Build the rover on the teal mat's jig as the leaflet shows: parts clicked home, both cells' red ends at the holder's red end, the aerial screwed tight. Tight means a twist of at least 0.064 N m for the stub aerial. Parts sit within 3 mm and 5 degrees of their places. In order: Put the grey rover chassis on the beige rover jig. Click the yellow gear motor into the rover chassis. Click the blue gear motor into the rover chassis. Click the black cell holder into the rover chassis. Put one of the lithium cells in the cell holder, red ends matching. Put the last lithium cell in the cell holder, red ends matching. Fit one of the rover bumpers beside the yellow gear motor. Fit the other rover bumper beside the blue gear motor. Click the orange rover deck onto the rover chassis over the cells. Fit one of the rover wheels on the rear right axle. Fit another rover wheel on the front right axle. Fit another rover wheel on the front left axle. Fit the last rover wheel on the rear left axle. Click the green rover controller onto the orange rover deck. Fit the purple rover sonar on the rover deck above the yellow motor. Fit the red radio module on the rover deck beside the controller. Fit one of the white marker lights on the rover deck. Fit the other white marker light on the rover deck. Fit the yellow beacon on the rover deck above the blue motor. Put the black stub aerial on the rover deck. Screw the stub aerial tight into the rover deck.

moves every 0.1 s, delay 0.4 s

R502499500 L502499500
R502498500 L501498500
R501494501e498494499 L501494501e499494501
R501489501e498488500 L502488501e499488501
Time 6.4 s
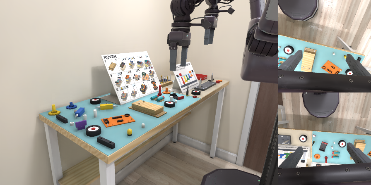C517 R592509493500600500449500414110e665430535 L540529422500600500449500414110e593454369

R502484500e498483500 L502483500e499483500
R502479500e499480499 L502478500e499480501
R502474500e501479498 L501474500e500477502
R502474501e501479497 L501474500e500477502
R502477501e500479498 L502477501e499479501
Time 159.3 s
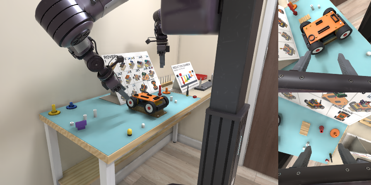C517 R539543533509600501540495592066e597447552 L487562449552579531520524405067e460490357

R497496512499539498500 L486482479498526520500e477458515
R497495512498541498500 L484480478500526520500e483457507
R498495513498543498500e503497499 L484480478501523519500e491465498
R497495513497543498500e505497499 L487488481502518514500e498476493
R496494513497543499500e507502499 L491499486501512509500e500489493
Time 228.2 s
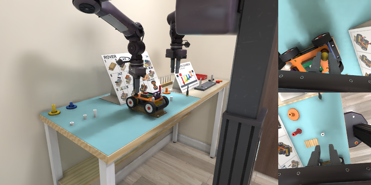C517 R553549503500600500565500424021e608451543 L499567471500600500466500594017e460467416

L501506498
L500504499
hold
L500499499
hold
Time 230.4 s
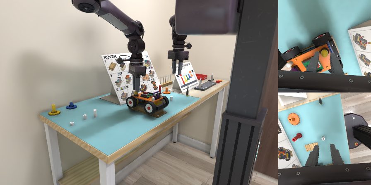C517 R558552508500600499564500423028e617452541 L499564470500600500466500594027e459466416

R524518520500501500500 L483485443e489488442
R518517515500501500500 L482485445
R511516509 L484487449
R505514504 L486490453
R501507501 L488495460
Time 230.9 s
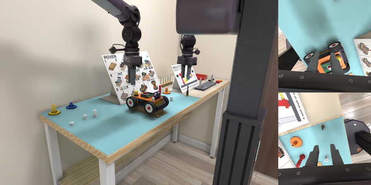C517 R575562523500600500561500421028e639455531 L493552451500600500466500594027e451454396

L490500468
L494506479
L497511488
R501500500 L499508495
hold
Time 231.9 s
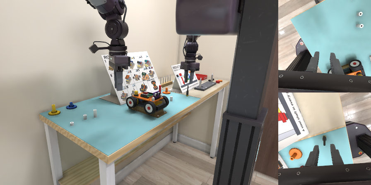C517 R580569528500600500561500420028e641456529 L483549418500600500466500594027e455453356

R500517500
R501519500
R501519499500500500505e490507505
R500519498 Le499497502
R501519498
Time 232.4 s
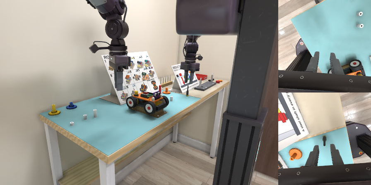C517 R581571528500600500560500420028e640456530 L483549418500600500466500594027e455453356

R500518500
R501517499
R500512499
R500506499500500500477
R501502499
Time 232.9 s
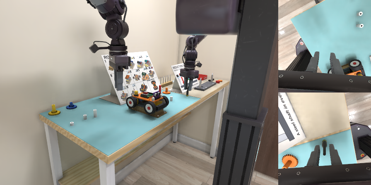C517 R580582528500600500560500420023e633459534 L483549419500600500466500594027e454452356

hold
hold
hold
hold
R500498500
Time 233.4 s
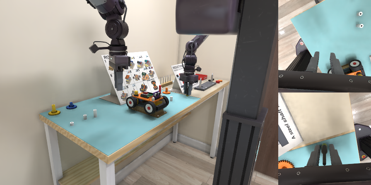C517 R581588528500600500560500420023e630461536 L483549418500600500466500594027e454452356

R500491500
R500483499
R500474498500495500500
R497467496500487500500
R489465491500474500500
R481467486500462500500
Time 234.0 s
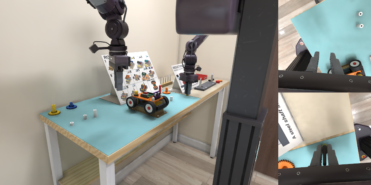C517 R580586528500600500560500420013e632460535 L483549419500600500466500594027e454452356

R474474483500456500500
R472482482500454500500
R473487482500454500500
R474490481500455500500
R475493482500455500500
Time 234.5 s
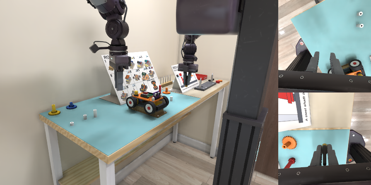C517 R576570525500600500585500448013e637457532 L483549418500600500466500594027e454452356

R475494482500454500500e462500512
R475495483500455500500e461498511
R476495484500455500500
R477495484500454500500
R477495484500454501500
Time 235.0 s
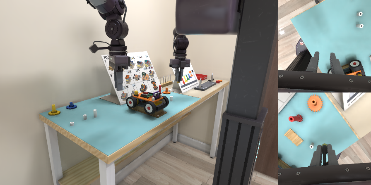C517 R561563515500600500595500533013e622459539 L483549418500600500466500594027e454452357

R478496484500455501500
R478496484500455500500e462494500
R477495484500455500500
R476495484500454500500
R476496483500454500500
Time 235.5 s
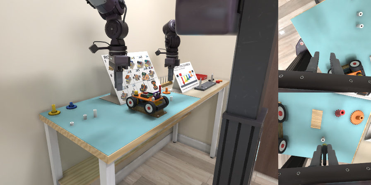C517 R547561507500600500535500594013e602458543 L482549418500600500466500594027e455452356

R476495483500455500500
R476494483500454500500
R475495482500454501500e464490489
R472495481500455501500
R470494480500455500500
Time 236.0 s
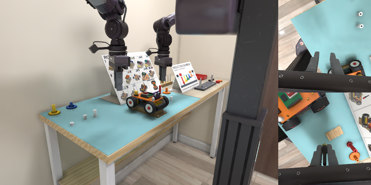C517 R534559498500600500451500587013e582455542 L482549418500600500466500594027e454452356

R468496478500455500500
R467500478500457500500
R475511483500467500500
R485520490500480500500
R495522496499491501500
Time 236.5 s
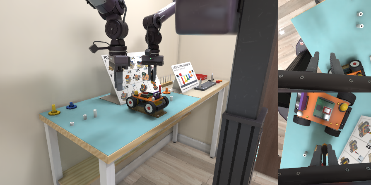C517 R518556488500600500402500518013e562451535 L482549418500600500466500594027e455452356

R501517500499497501500
R502509501
hold
R501500499
hold
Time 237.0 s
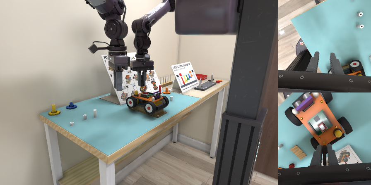C517 R506563480500600500406500467013e549453526 L482549418500600500466500594027e454452356

hold
hold
R503499501
R503499501
R502499501
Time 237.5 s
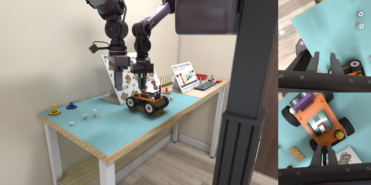C517 R506565480500600500406500466013e548455525 L482549418500600500466500594027e455452356

hold
hold
R501500500
R501502500501500500500
R502503500
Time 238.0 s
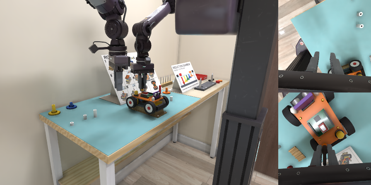C517 R507565480500600500406500466013e549455526 L482549418500600500466500594027e454452356

R501504500
R501504500
R502503500
R502503500
R501504500
hold
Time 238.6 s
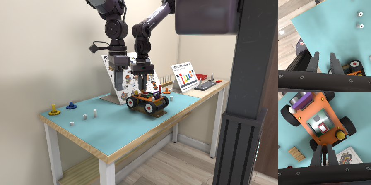C517 R506567480500600501406500466013e548455525 L482549418500600500466500594027e455452356

hold
hold
R501503501500517500500
R501503501500535500500
R501503500500547500500
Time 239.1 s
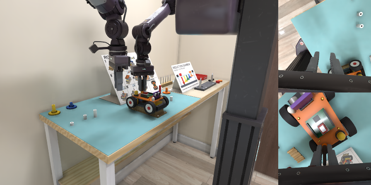C517 R507568480500600500406500466013e548456525 L483549418500600500466500594027e455452356

R501503500500555500500
R501503500500558501500
R501503500500558501500
R501503500500558500500
R501503500500558500500
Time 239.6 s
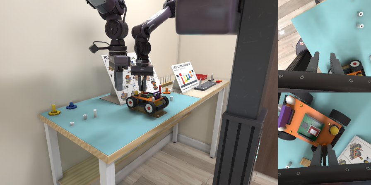C517 R507568480500600500402500520013e550460526 L483549418500600500466500594027e454452356

R501503500500558501500e506514500
R501503500500558501500
R501503500500558500500e502508499
R501503500500558500500e501504500
R501503500501558501500e499499500
